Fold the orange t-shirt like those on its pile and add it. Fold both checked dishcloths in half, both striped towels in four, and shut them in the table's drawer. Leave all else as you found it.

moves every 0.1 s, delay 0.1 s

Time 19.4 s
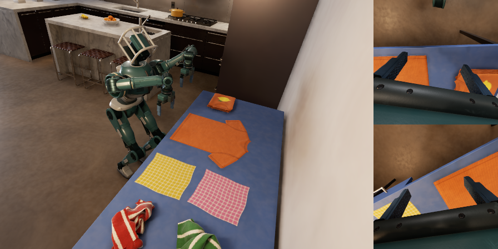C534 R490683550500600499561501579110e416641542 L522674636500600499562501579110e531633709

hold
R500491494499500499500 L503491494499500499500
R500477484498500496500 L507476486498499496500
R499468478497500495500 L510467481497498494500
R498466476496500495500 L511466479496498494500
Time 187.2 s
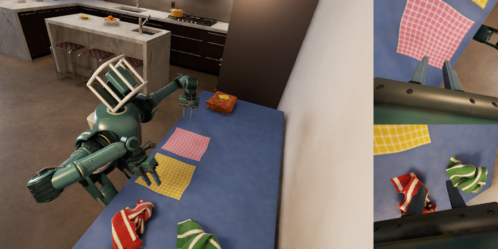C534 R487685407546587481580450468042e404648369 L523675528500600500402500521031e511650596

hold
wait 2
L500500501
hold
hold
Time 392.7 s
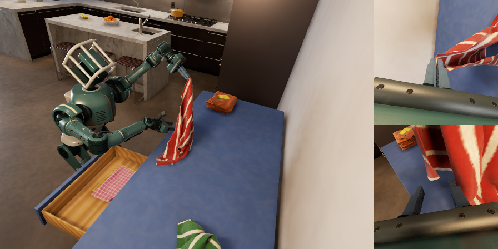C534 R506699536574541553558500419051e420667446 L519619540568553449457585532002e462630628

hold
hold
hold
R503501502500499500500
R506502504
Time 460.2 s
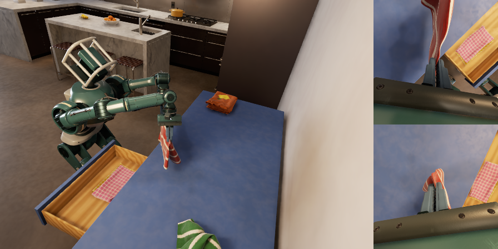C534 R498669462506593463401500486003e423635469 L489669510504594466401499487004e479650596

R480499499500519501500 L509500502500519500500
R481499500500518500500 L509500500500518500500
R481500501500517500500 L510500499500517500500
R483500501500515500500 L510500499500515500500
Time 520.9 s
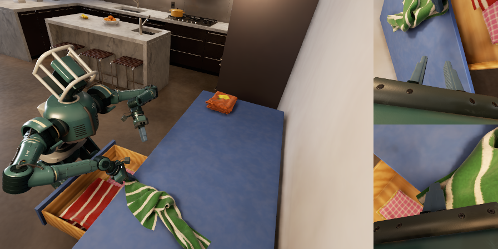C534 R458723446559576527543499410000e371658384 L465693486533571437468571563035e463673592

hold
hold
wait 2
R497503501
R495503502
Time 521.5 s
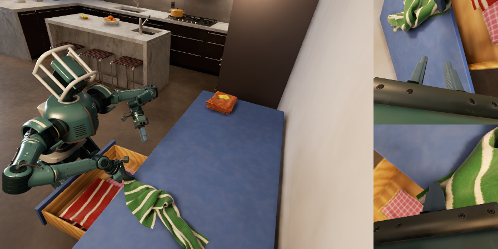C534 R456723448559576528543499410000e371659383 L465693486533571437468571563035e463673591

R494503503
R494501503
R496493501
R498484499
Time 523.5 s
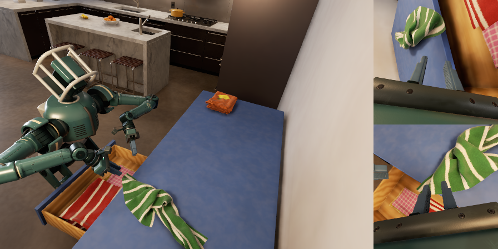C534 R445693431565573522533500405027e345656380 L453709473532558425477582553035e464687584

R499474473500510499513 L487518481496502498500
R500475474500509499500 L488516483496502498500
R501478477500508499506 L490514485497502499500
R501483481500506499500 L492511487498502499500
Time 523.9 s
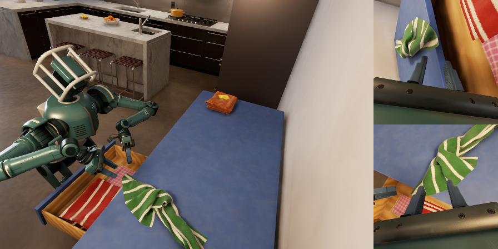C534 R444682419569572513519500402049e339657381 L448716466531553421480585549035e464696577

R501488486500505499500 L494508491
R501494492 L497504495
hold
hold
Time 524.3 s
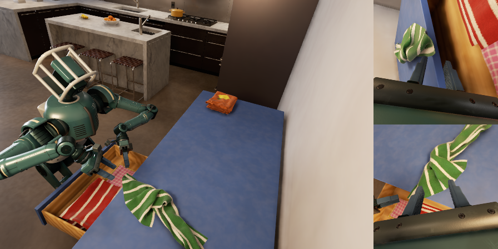C534 R444678414570571509513500401050e338657381 L446719462530552420482586548035e463700572

hold
L502503493500502500500
L504506484500504500500
L506509478500504500500
L507509477e502501483
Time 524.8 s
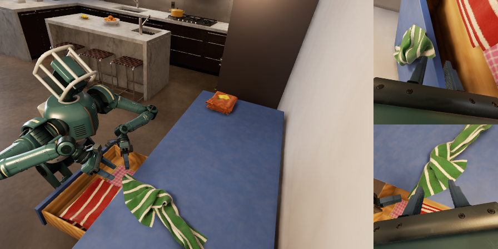C534 R444678414570571509513500401050e338657381 L446721459528552419483586549035e464700570

L506508479500501500500e502501484
L505506483e501501486
L503504490
hold
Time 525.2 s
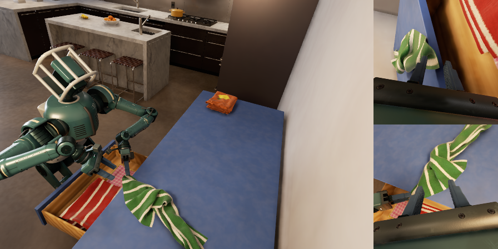C534 R444678414570571509513500401050e338657381 L448724449526552419484585549035e464701563

hold
hold
L500500500500500500492
hold
hold
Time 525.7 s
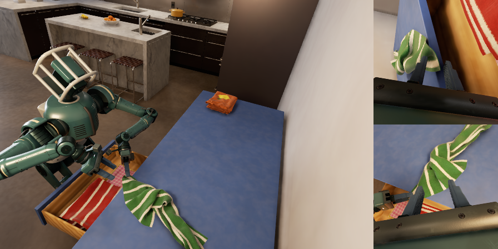C534 R444678414570571509513500401050e338657381 L449724449526552419484586549035e464701563

hold
L500500500500500500491
hold
hold
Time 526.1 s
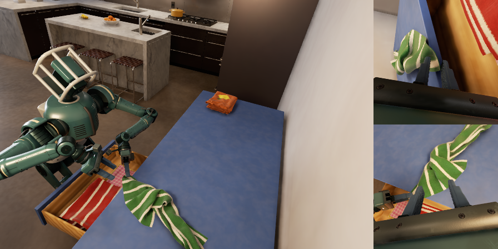C534 R444678414570571509513500401050e338657381 L449724449526552419484586549018e464701563

hold
L500500500500500500492
hold
hold
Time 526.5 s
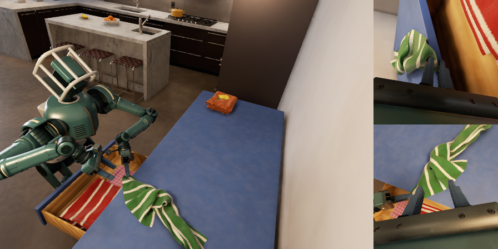C534 R444678414570571509513500401050e338657381 L449724449526552419484586549009e464701563

hold
L500500500500500500495
hold
hold
hold
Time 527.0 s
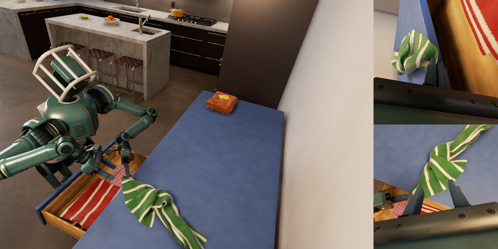C534 R444678414570571509513500401050e338657381 L449724449526552418484586549002e464701562

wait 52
R500500501 L501495501
R500500501501499499500 L502489501
R499500501 L502484501
R499501501500499498500 L501481501500499500500
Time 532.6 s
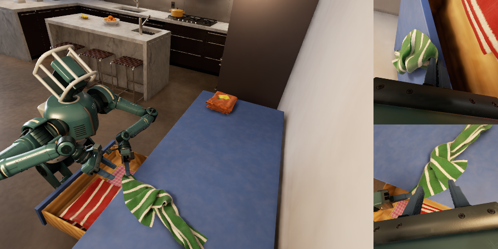C534 R444678415570570510514500401050e338657381 L449722449526552419484586549002e464700563

R499502502500498498500 L502477502501498500500
R499502502501498498500 L503475502
R499501503501498498500 L504472503500499500500
R499501503501497498500 L505470504500498500500
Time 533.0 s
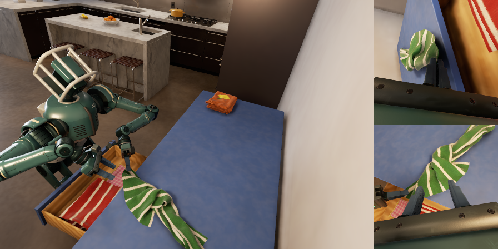C534 R444678415572568512516500401050e336659381 L450712450528553420483585550002e466694562

R499501503501497497500 L507468504501497500500
R499502503501497497500 L509466504501497500500
R498502503501497497500 L511466504500497500500
R498502503501497497500 L513466504500496500500e503476503
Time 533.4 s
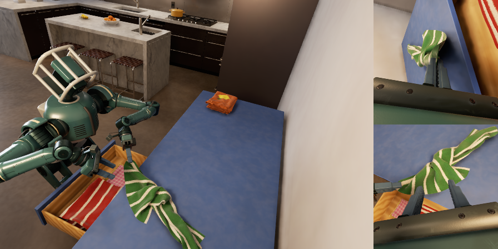C534 R444679417574565516520501402050e334661380 L453698451530553421481585550002e468685561

R499502503501497497500 L515466504500496500500
R499502503501497497500 L516466504500496500500
R499501504501497497500 L517467505500496500500
R498501504501497497500 L518467505499496500500
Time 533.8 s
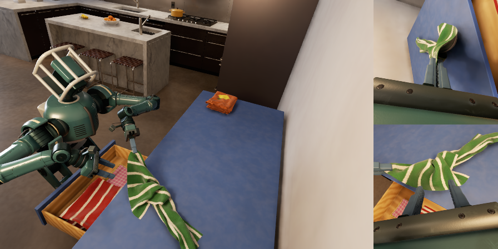C534 R443680418576561520525501403050e332663380 L459683453535553423478585549002e469675562

R498501503501497497500 L518467505499497500500
R499502503501497497500 L518467505500497500500
R499502503501498497500 L518467505500496500500
R498502503501498497500 L516467505500496500500
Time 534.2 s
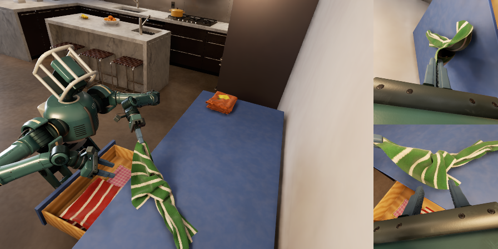C534 R442680420578557525530501404050e330666381 L467668455539553424476585547002e468667563

R498501503501497497500 L516466506500496499500
R499501503501497497500 L515467507499496499500
R499502503501497497500 L515467507499495499500
R498502503501497497500 L516467508499495499500
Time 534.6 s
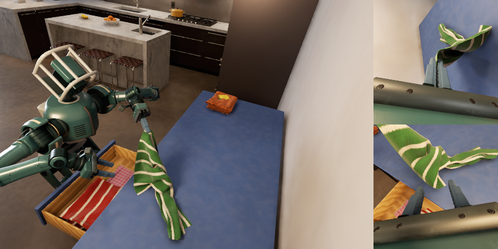C534 R442681421580553529533501406050e328668381 L474654457543552427474585545002e467659563

R498501503501497497500 L515466508498496499500
R499501503501497497500 L515467508498496499500
R499501503501497497500 L514469508498495499500
R498502503501497498500 L513471508499495498500
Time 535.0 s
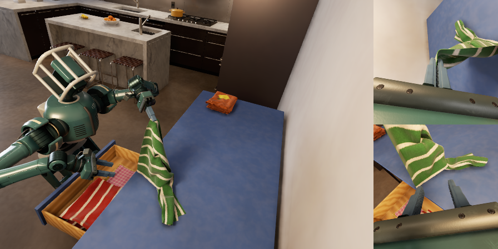C534 R441682422581549533538500407050e326669381 L481639461549550429472587541002e466652562

R498502503501498498500 L512474508499496498500
R499501502501498498500 L511476507499497499500
R499501502501498498500 L509480506499497500500
L508483505499498499500
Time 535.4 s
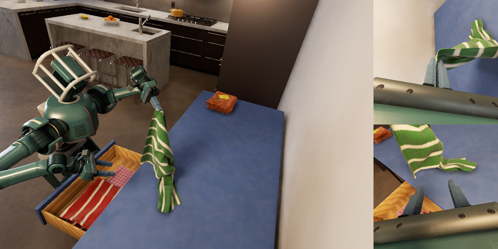C534 R441682424581546537541500409050e325671382 L487627464554548431471588538002e464647561

R499501502500499499500 L507486504499498499500
R499501502500499499500 L505488503
L502493502
R500500500
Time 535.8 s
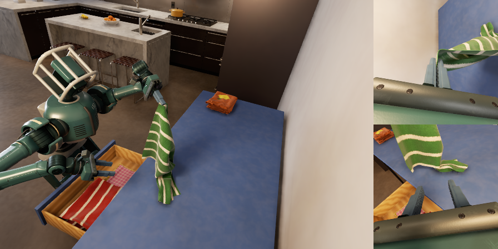C534 R440683424581544538543500410050e324671382 L490621466556547432470588536002e462643561

hold
hold
hold
hold
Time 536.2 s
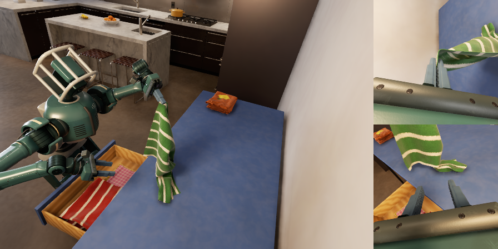C534 R440683424581544538543500410050e324671382 L490620466556547432470588536002e462643561

R500500499
hold
hold
hold
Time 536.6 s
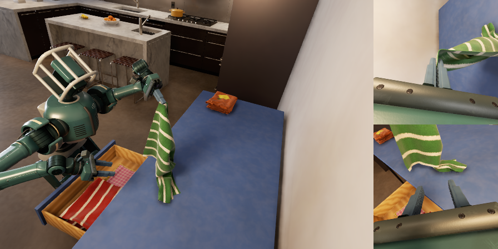C534 R440683424581544538543500410050e324671382 L490620466556547432470588536002e462643561

hold
hold
hold
hold
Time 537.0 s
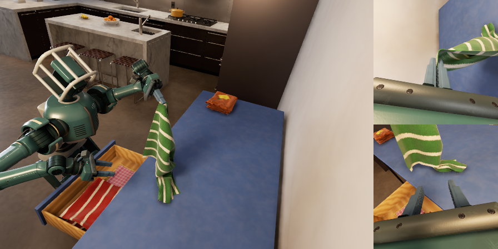C534 R440683424581544538543500410050e324671382 L490620466556547432470588536002e462643561

hold
hold
hold
hold
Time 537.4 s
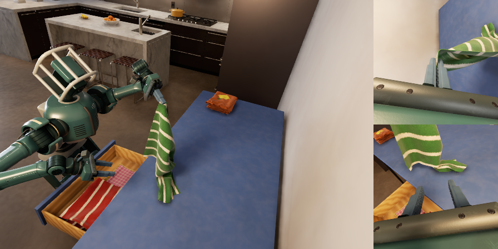C534 R440683424581544538543500410050e324671382 L490620466556547432470588536002e462643561

hold
hold
R503502507500499500500
R507504516500498499500
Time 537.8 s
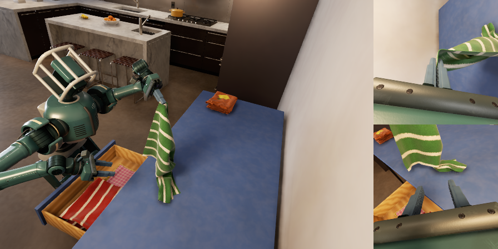C534 R440683424581544538543500410050e324671382 L490620466556547432470588536002e462643561

R511505525501497499500
R513506530501496499500
R514507534501496499500e530479498
R514507534500496499500e533478500
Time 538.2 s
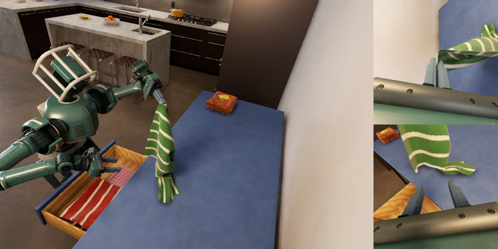C534 R445685434580543542547500412050e332667380 L490620466556547432470588536002e462643561

R514507534500496499500
R514508534501496500500
R514508533501496500500
R513507531501496499500
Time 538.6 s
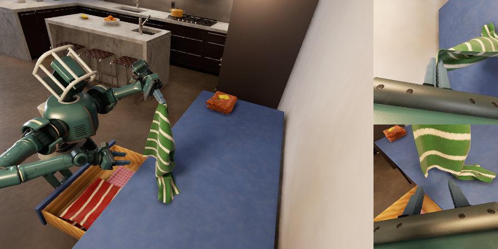C534 R452689449577542547552500415050e347659380 L490620466556547432470588536002e462643561

R511506526500497499500
R508504518500498499500
R504502509
hold
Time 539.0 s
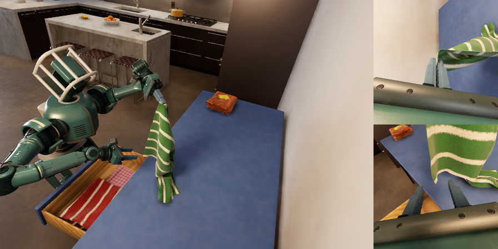C534 R457691460575541552557500418050e360659381 L490620466556547432470588536002e462643561

hold
hold
R504503503
R509507507
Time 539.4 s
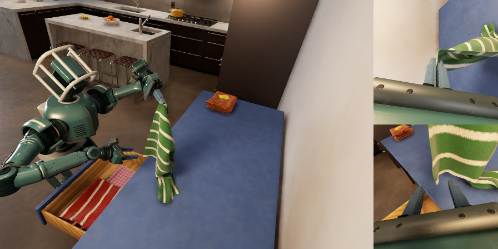C534 R458691461575541552557500418050e361659381 L490620466556547432470588536002e462643561

R514510510
R516512512
R517513512e523509506
R516512511e522506508
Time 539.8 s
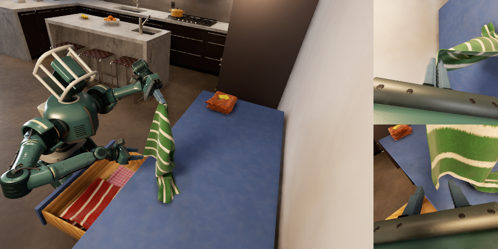C534 R464696466575541552557500418050e369663382 L490620466556547432470588536002e462643561

R514510510e518509506
R511508508
R506504504
hold
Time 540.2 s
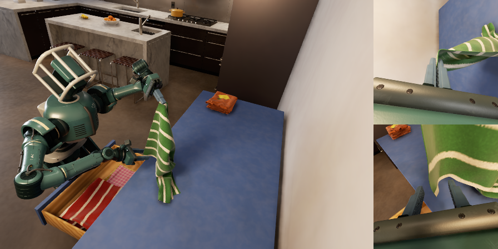C534 R470700469575541552557500418050e378666385 L490620466556547432470588536002e462643561

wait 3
R500500500500500500460
R500500500500500500460
R500500500500500500460
R500500500500500500460
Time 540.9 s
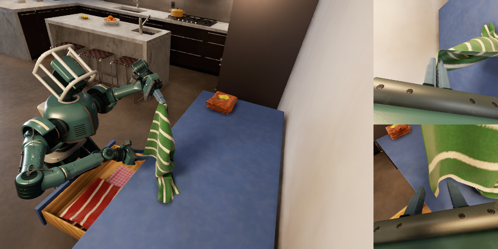C534 R470700469575540552557500418041e378667385 L490620466556547432470588536002e462643561

hold
hold
hold
hold
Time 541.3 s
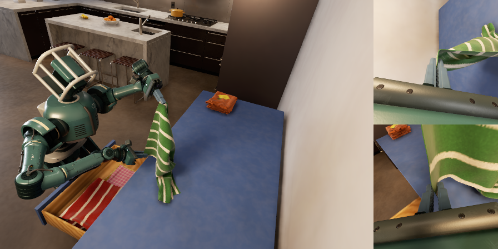C534 R470700469575540552557500418005e378667385 L490620466556547432470588536002e462643561

hold
hold
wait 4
R500497496498500500500 L500498501
R500494491496501499500 L501495503499499500500
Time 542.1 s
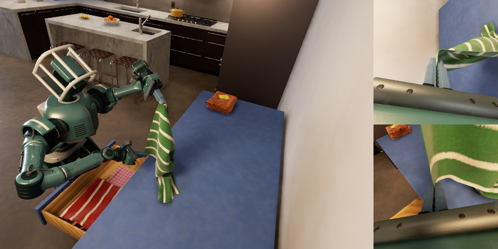C534 R470700469575541552557500418002e378667385 L490620466556547432470588536002e462643561

R499491488495501499500 L500493505
R499490486494501499500 L500493506499500500500
R500487484492501498500 L501492507498500500500
R500486483491501498500e488475501 L501491507
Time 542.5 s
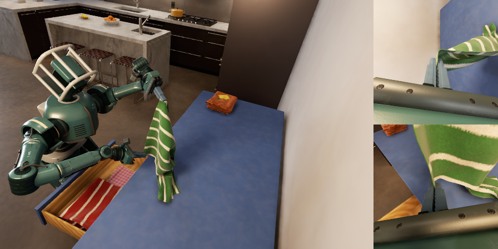C534 R469696463577544547555492417002e375661385 L490617468556546431470589535002e462642562

R500482481490501498500 L501490508498500500500
R500479479489502497500 L500489509498500499500
R500477479488502497500 L501487510498499499500
R500474479487501497500 L501487511498499500500
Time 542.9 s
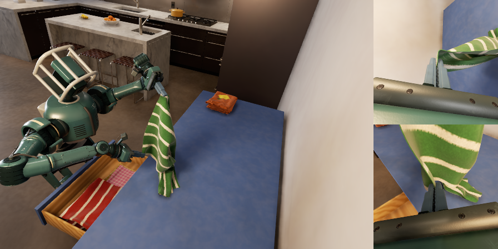C534 R469688455579548538553476419002e369650385 L491613472557543430470590532002e461642564

R500472480487502497500e485477505 L502487511497500500500
R500470481486502497500 L503487512
R500467483486502497500 L503487513498500500500
R500465484487502496500 L502487513498499499500
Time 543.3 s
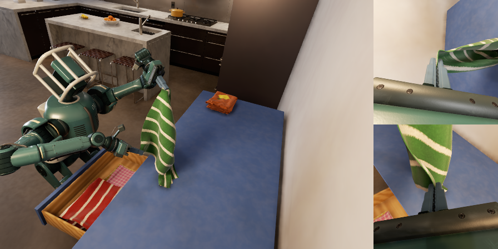C534 R469675446582551525550458424002e363641388 L492607477557541429470591529002e461640566

R501463484487502496500 L503487513498499499500
R501462485487502497500e492483508 L504487513498500500500
R501460486486502497500e493481509 L505487514497500500500
R501459487486502496500e494484509 L505487515
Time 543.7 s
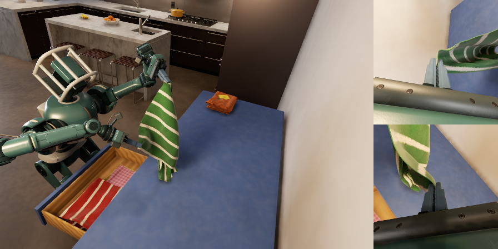C534 R469658439585551512545441433002e359634390 L494601483558539428470592526002e460639569

R500458487487502496500e495485509 L504488514498499499500
R500458488487502497500e496485510 L503488512498499499500
R499458489487502497500e496485511 L503487512497500500500
R498459491487502496500e496486511 L503487512
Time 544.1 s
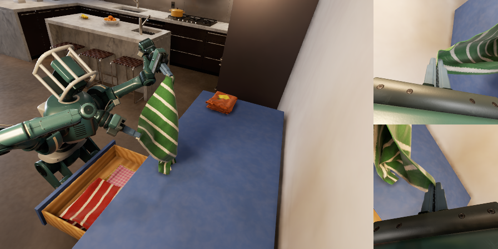C534 R468640434587549499541427446002e357627394 L495596488559536427471593522002e459638571

R496459491488502497500e496487510 L501487511498500500500
R495459492490501497500e497488510 L498487510498499499500
R495460493491501497500e499491508 L497487509498499499500
R494459494491501497500e504494506 L496487509498500500500
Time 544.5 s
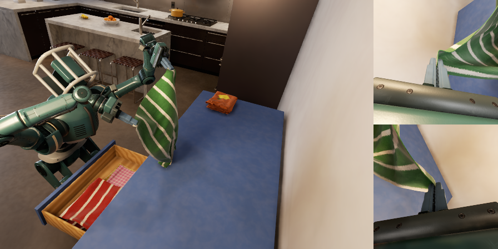C534 R466621430589544490537417458002e355622399 L496590493559533426471594519002e458636573

R493460495491502498500e504493508 L495487509498500500500
R493460496491502498500 L494487509498499500500
R492460497491501497500e504492509 L493487509498499500500
R491462497492501497500e505493508 L493488509498500499500
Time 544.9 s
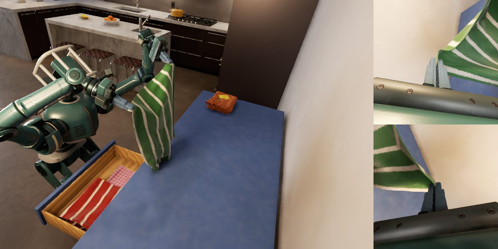C534 R463603428590540482533411469002e357618403 L494584498559531426471594516002e456634574

R492465497492501498500 L493489508498500499500
R492467499492501498500 L492490508
R492469500493501498500 L492490508499500500500
R492472500494501498500e506495509 L493490506498500500500
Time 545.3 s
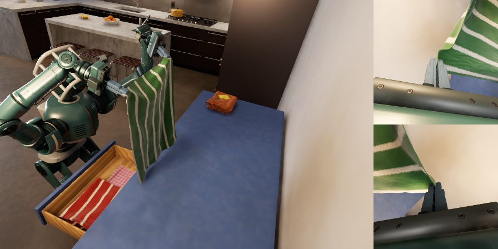C534 R459588428591535476531407480002e358614407 L490579501560529425471595514002e455631575

R493477500495501498500 L495492505
R495481500496501499500 L495494504
R495483501497501499500 L495495504
R495486501497500499500 L496496503499500500500
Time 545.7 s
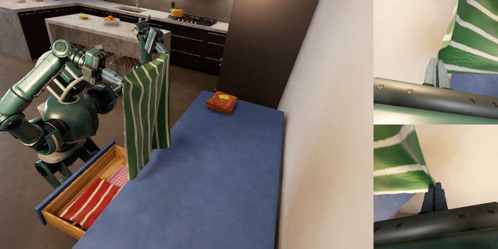C534 R456578428591532473529405486002e360612411 L488576504559528425471595513002e453630576

R498492500498500499500 L498497502
hold
R500500500 L500500500
hold
